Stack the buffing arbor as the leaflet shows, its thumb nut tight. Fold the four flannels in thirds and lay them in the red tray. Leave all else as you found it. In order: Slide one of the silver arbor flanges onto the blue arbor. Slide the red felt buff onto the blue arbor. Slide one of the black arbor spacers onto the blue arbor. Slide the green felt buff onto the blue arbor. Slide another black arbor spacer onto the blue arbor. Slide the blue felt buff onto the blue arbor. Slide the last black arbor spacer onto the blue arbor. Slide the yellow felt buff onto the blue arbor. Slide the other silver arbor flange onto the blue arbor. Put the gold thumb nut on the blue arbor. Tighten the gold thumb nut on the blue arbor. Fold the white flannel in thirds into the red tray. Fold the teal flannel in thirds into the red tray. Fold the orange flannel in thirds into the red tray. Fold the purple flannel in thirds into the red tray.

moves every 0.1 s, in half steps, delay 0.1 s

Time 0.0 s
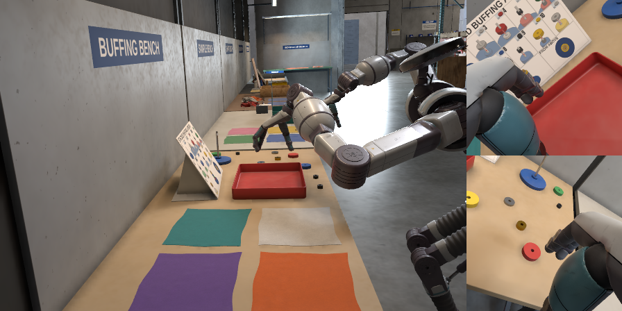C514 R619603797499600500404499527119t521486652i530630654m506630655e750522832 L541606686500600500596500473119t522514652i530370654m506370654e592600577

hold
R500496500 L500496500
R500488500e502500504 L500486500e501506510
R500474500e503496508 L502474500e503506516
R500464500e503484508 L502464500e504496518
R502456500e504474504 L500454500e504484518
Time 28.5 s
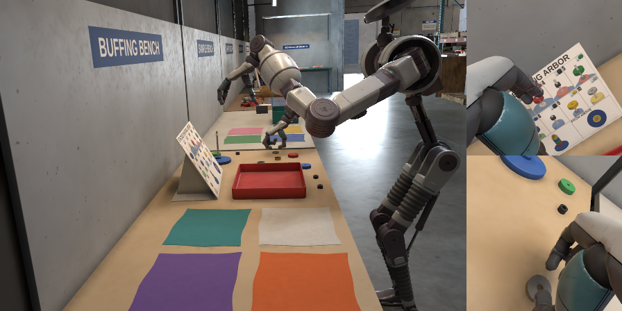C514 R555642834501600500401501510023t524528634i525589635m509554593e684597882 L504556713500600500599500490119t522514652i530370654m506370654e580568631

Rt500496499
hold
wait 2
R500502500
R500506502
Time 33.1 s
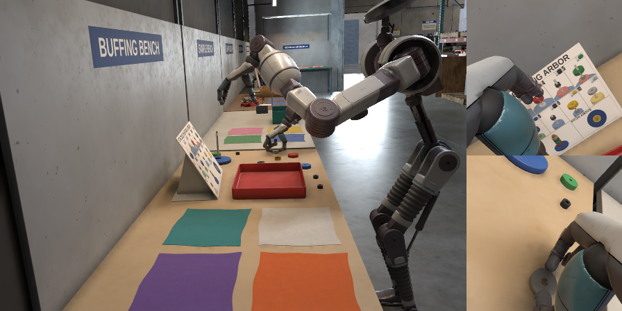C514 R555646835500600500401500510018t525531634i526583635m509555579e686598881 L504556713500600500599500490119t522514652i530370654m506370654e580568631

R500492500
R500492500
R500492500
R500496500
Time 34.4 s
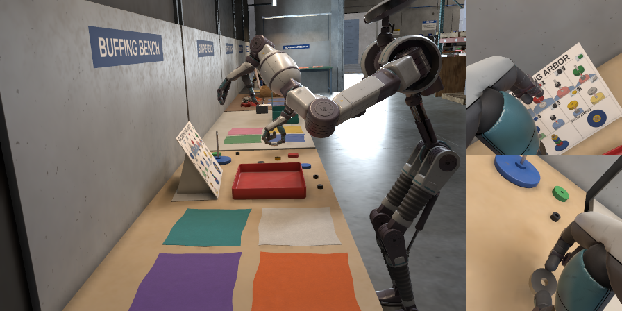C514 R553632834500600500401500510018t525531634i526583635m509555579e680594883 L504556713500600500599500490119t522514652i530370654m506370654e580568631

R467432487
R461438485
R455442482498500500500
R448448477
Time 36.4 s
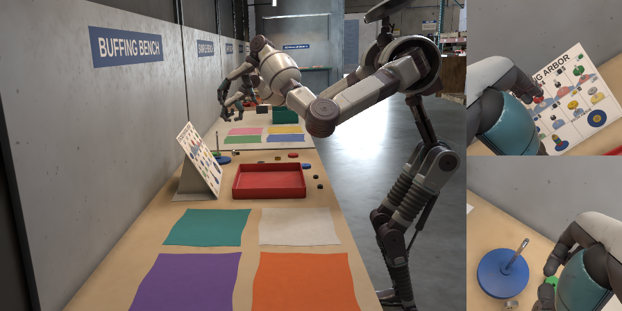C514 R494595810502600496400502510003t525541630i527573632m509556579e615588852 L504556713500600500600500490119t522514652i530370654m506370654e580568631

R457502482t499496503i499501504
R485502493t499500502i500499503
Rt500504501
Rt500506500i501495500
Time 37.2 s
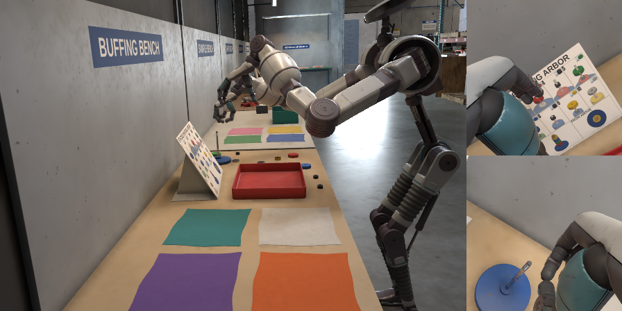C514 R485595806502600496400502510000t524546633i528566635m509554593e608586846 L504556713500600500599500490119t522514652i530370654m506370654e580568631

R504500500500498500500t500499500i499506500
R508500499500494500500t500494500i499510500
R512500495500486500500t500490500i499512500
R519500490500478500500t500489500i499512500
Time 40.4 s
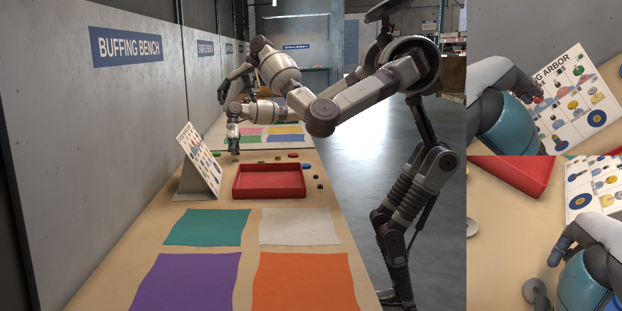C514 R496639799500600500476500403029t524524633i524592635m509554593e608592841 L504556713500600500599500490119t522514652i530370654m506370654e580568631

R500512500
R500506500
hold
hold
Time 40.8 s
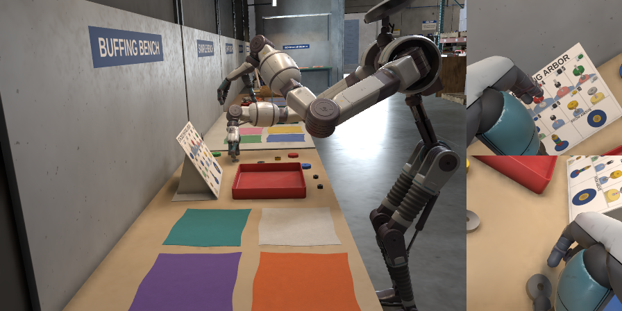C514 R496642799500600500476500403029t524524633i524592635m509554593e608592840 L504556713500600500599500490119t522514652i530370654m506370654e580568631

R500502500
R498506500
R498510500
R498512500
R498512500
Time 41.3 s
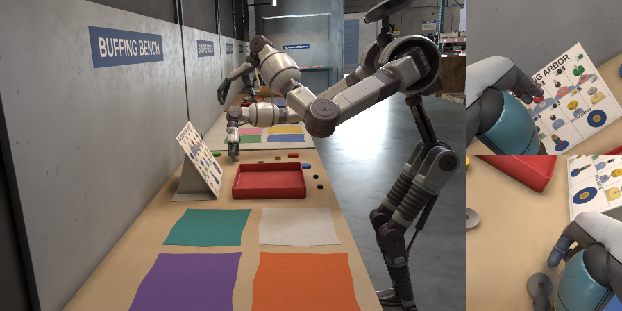C514 R496643799500600500476500403029t524524633i524592635m509554593e608593839 L504556713500600500599500490119t522514652i530370654m506370654e580568631

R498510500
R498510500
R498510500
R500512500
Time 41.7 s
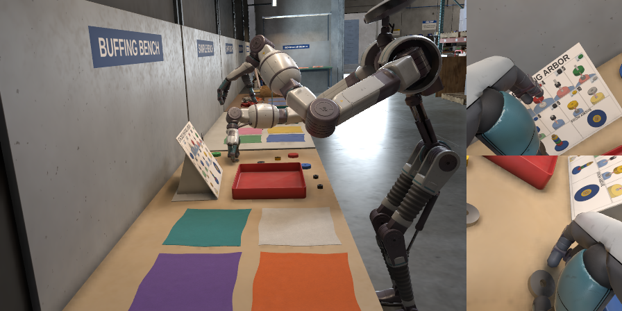C514 R496646799500600500476500403029t524524633i524592635m509554593e608593838 L504556713500600500599500490119t522514652i530370654m506370654e580568631

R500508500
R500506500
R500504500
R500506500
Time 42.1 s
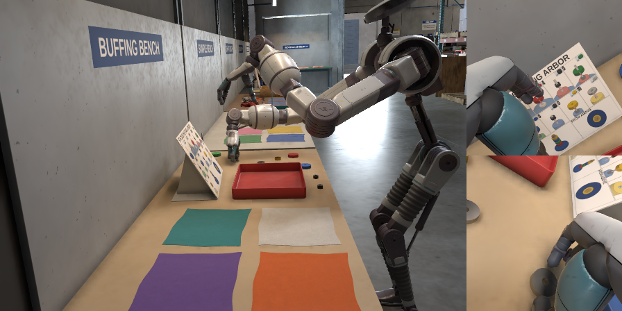C514 R496647799500600500476500403029t524524633i524592635m509554593e608593838 L504556713500600500599500490119t522514652i530370654m506370654e580568631

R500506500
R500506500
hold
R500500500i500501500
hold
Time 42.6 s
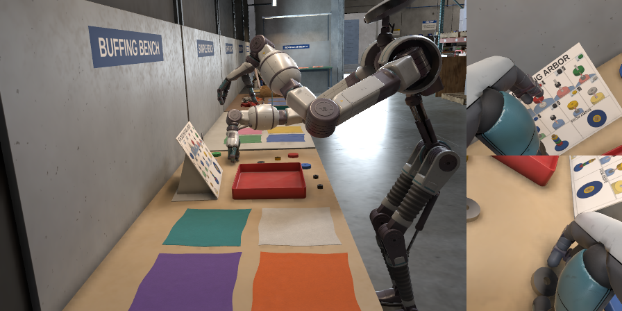C514 R496648799500600500476500403029t524524633i524592635m509554593e608594838 L504556713500600500599500490119t522514652i530370654m506370654e580568631

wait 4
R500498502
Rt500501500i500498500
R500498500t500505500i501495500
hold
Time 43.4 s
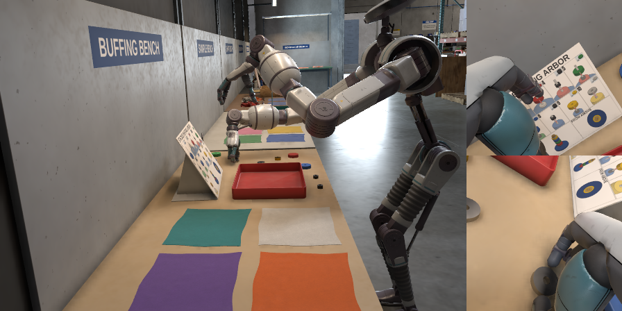C514 R496648799500600500476500403027t524525633i525591635m509554593e608594838 L504556713500600500599500490119t522514652i530370654m506370654e580568631

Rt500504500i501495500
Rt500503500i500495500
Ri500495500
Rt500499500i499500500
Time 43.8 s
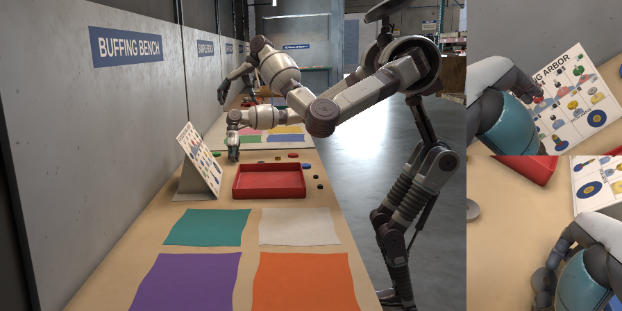C514 R496648799500600500476500403020t524529634i525585635m509554593e608594838 L504556713500600500599500490119t522514652i530370654m506370654e580568631

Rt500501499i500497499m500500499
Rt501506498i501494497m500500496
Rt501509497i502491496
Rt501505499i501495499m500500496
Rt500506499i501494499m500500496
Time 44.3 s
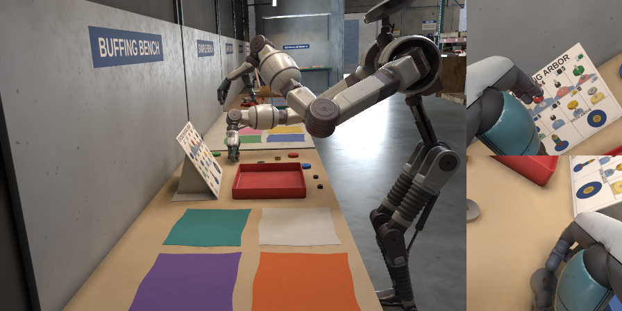C514 R496647799500600500476500403019t525530633i526584634m509554589e608593838 L504556713500600500599500490119t522514652i530370654m506370654e580568631

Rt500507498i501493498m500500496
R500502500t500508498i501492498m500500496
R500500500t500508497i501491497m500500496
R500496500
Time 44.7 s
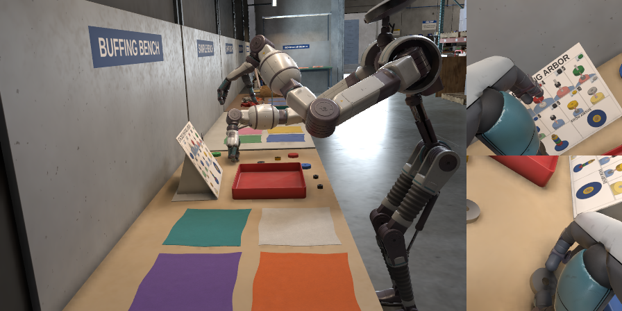C514 R496647799500600500476500403018t525531633i526584635m509554584e608593838 L505556713500600500599500490119t522514652i530370654m506370654e580568631

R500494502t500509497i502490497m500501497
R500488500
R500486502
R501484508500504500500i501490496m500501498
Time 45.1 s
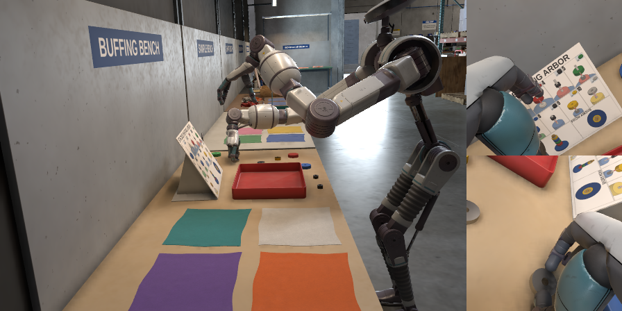C514 R496646799500600500476500403018t525531634i526584636m509555580e608593839 L504556713500600500599500490119t522514652i530370654m506370654e580568631

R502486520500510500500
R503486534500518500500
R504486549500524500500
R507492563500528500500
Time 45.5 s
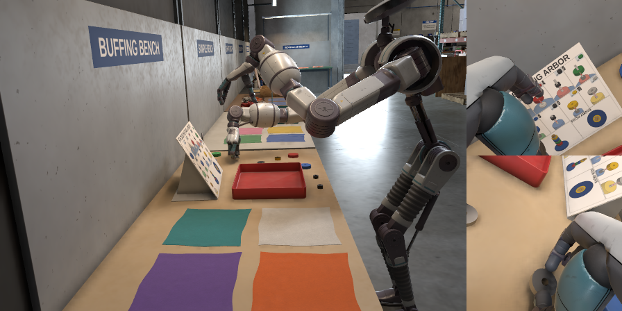C514 R496643803500600500470500405019t525531634i525583636m509556579e610593842 L504556713500600500599500490119t522514652i530370654m506370654e580568631

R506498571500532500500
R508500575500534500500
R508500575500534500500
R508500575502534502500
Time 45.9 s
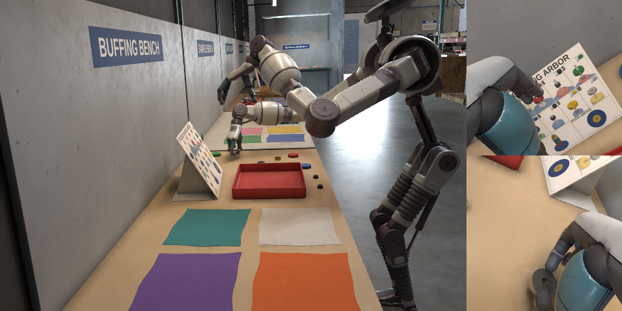C514 R498642819500600500447500415019t525531634i525583636m509556579e620595852 L504556713500600500599500490119t522514652i530370654m506370654e580568631

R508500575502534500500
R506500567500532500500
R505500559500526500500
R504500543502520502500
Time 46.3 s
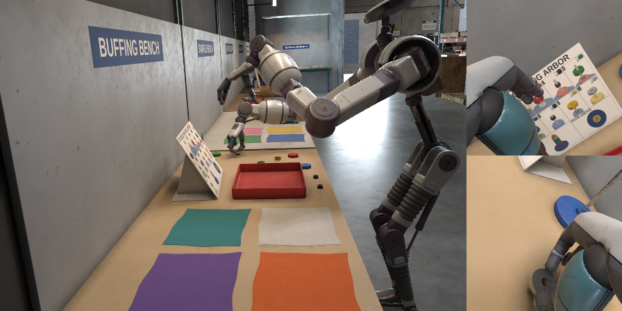C514 R499642833501600500428500430019t525531634i525583636m509556579e627596858 L504556713500600500599500490119t522514652i530370654m506370654e580568631

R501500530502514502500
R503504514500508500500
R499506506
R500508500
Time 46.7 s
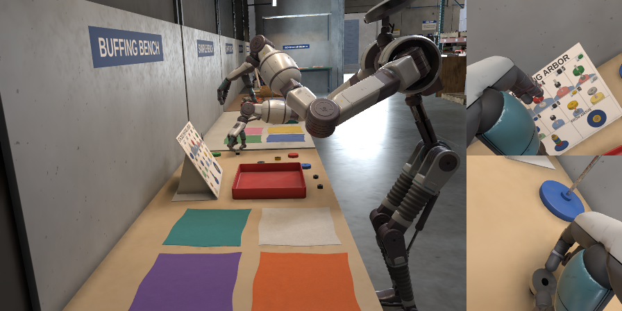C514 R500642839500600500422500437019t525531634i525583636m509556579e629596860 L504556713500600500599500490119t522514652i530370654m506370654e580568631

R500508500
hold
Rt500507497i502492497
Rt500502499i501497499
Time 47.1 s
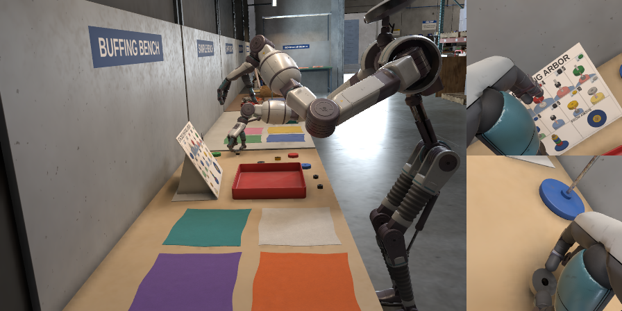C514 R499643839500600500423500437019t525531634i525583636m509556579e629596859 L504556713500600500599500490119t522514652i530370654m506370654e580568631

Rt500499500i500501500
hold
Rt500498500
Ri500502500
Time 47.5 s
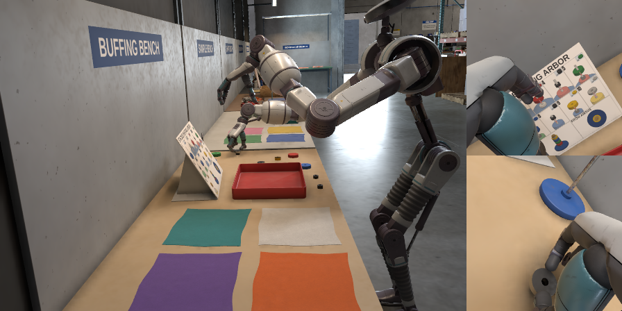C514 R499643839500600500423500437020t525530634i526584636m509556579e629596859 L504556713500600500599500490119t522514652i530370654m506370654e580568631

Rt500496500i499504500
Rt500493500i499508500m500499504
Rm500498508
Rt500498500m500498509
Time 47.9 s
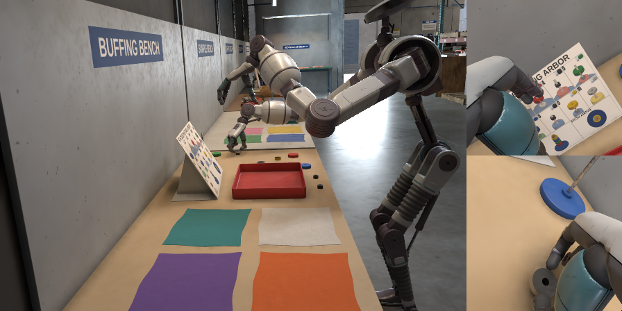C514 R499644839500600500423500437028t525524634i525590636m509555581e629596859 L504556713500600500599500490119t522514652i530370654m506370654e580568631

Rm500500509
hold
Ri500500499m500501504
hold
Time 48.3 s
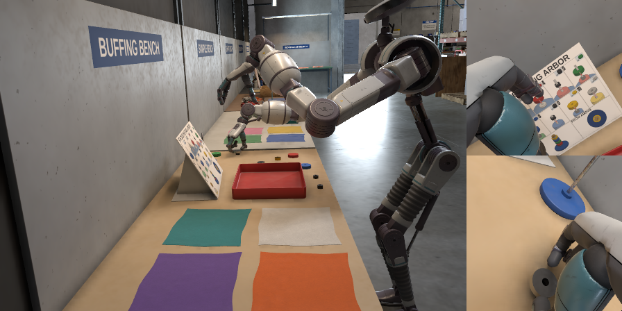C514 R499644839500600500423500437030t525524634i524593636m509554591e629596859 L504556713500600500599500490119t522514652i530370654m506370654e580568631

hold
R500494500
R500488500
R500480498500508500500
R500476498500518500500e513494515
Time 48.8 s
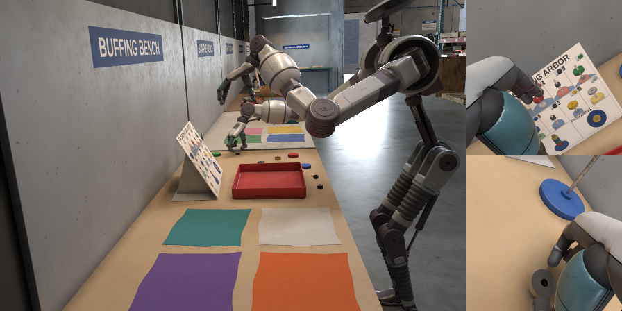C514 R499642839500600500422500437030t525524634i525593635m509555593e629596860 L504556713500600500599500490119t522514652i530370654m506370654e580568631

R502472496500526500500
R504472496500530500500
R506480495500526502500
R504486496500520502500
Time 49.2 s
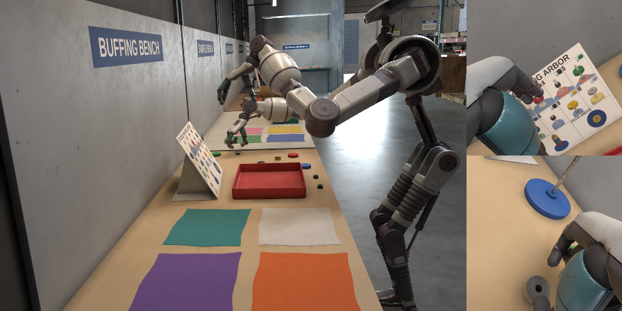C514 R500637838500600500413500450030t525524634i525593635m509555593e632596862 L504556713500600500599500490119t522514652i530370654m506370654e580568631

R502494498500512500500
R500498498
hold
hold
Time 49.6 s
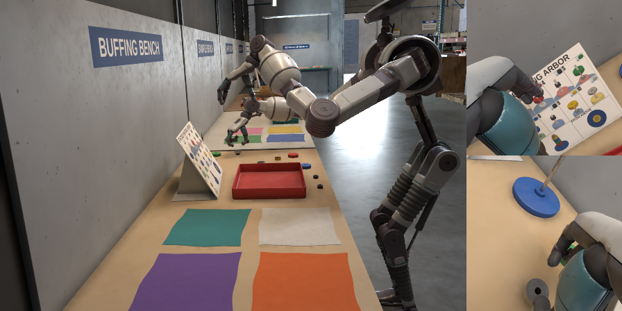C514 R501635838500600500409500459030t525524634i525593635m509555593e634596863 L504556713500600500599500490119t522514652i530370654m506370654e580568631

Ri500500501
Rt500498504i500504507m499500505
Rt500489514i500515516m499504525
Rt500475519i502528518m497530551
Rt498468513i504526511m497558552
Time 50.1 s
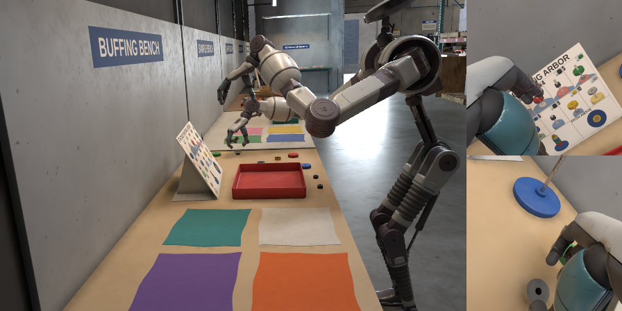C514 R501635837500600500409500459043t525516644i524605648m508556610e634596863 L504556713500600500599500490119t522514652i530370654m506370654e580568631

Rt499475503i506519501m499568532
Rt497488499
Rt498495499m501522501
Rm500507500
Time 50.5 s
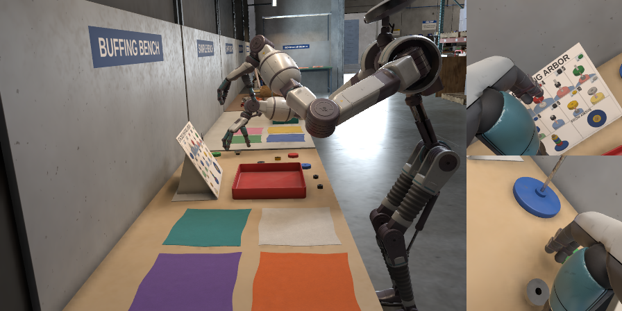C514 R501635837500600500409500459119t522486652i530630653m506628655e634596863 L504556713500600500599500490119t522514652i530370654m506370654e580568631

hold
Rt500502501i500494502m500498500
Rt500506501i500491501m500494499
R500502500t500509501i500488501m500491500
R500506500t500511501i500489500m500490500
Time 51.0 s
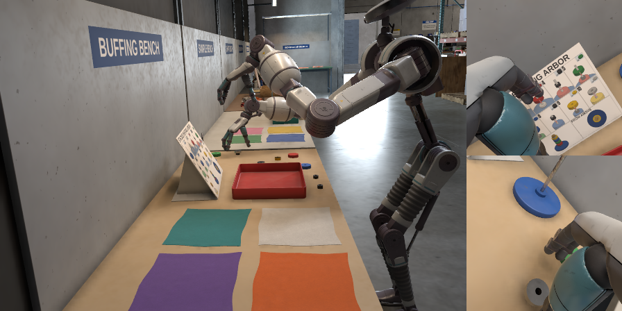C514 R501635837500600500409500459114t521489652i530622655m506626654e634596863 L504556713500600500599500490119t522514652i530370654m506370654e580568631

R500508500t500511501i500490500m500490501
R500508500i500490500m500490500
R502508500i500490500m500489500
R502510500t500501498i500490500m500489500
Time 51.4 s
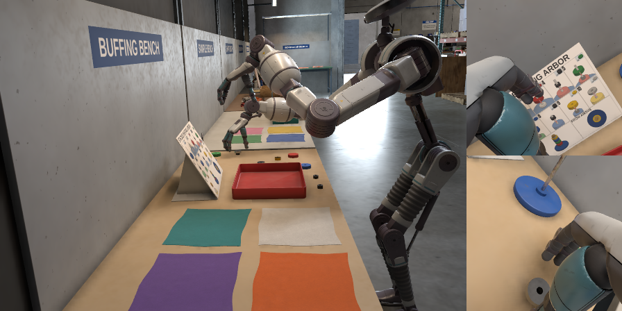C514 R500637837500600500409500459088t521503655i530608655m506613655e634597863 L504556713500600500599500490119t522514652i530370654m506370654e580568631

R500510502t500505499i500490500m500489500
R500508502t500508500i500496500m500489500
R500508500t500510500i500496500m500495500
R500508500t500511500m500496500
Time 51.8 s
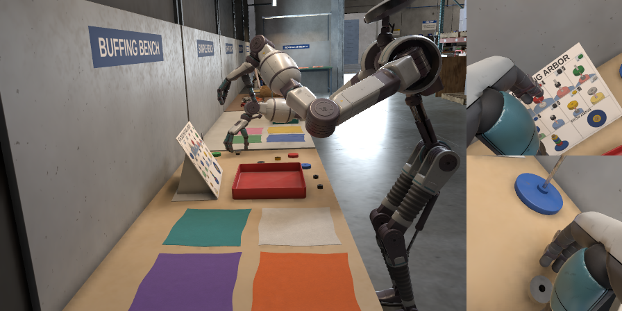C514 R501638838500600500409500459072t521507653i530598655m506600655e635597863 L504556713500600500599500490119t522514652i530370654m506370654e580568631

R500510500t500499500i500499500m500499500
R500508500t500502500i500496500m500497500
R500508500i500499500m500499500
R500506500t500505500
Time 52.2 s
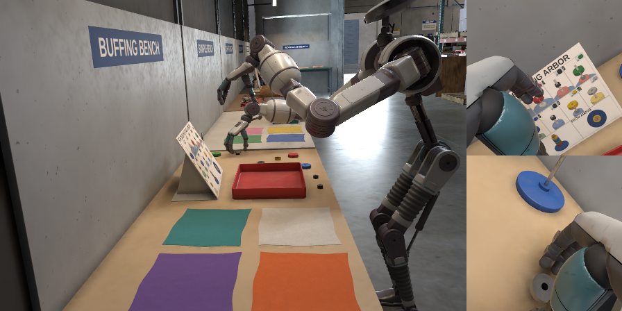C514 R501640838500600500409500459064t521513654i530596655m506597655e635598862 L504556713500600500599500490119t522514652i530370654m506370654e580568631

R500508500t500505500
R500506500t500505499i500498499m500499499
Rt500503500i500501500m500501500
hold
